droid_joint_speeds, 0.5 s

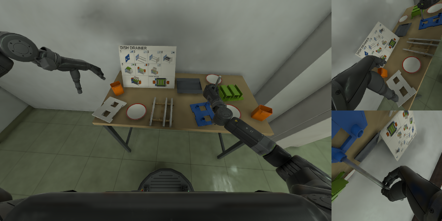R joints 24 46 -44 103 -42 -37 -1, 588 -294 172, 82 -57 0, 57 82 -3, 8, tips 16 34 124, 24 58 126, 6 57 125, -10 42 58, -21 38 55. L joints 99 74 -88 101 99 -62 -9, 479 340 292, 0 0 -100, -82 58 0, 96, tips 15 12 123, 21 -106 124, 4 -106 125, -13 -107 122, -28 -104 102. Torso joints 307. Base. Head 0 52. Camera 81 1 629, 59 0 -81, 0 -100 0

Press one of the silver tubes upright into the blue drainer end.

[-0.05, -0.06, 0.03, -0.09, -0.14, 0.06, 0.09, 1.00, 0.009, 0.060, -0.043, -0.008, -0.039, -0.021, -0.004, -0.037, -0.023, 0.000, 0.002, -0.015, 0.000, 0.003, -0.011, 0.00, -0.01, 0.00, 0.00, 0.00, 0.00, 0.00, 0.00, 0.000, 0.000, 0.000, 0.000, 0.000, 0.000, 0.000, 0.000, 0.000, 0.000, 0.000, 0.000, 0.000, 0.000, 0.000, 0.000, 0.000, 0.000, 0.000, 0.00, 0.00]
